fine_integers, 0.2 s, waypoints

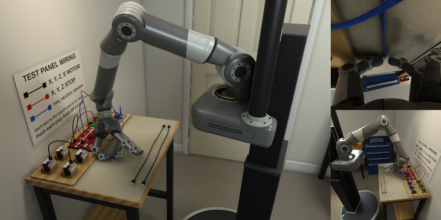R 478 224 10, -40 38 -84, -88 -42 23, 11, tips 0 -19 157, 30 119 162, 0 16 160, -30 121 161. Base. Camera -155 898 694, 43 -78 -45, -88 -48 -1
47814,22436,1042,-24189,16401,8640,1120,0,-1865,15738,3034,11922,16191,0,1586,16032,-3034,12057,16065,0,0,0

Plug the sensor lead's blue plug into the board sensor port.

47821,22448,1628,-24193,16411,8661,1218,0,-1981,15790,3034,12422,15691,0,1640,16025,-3034,12356,15765,0,1,1
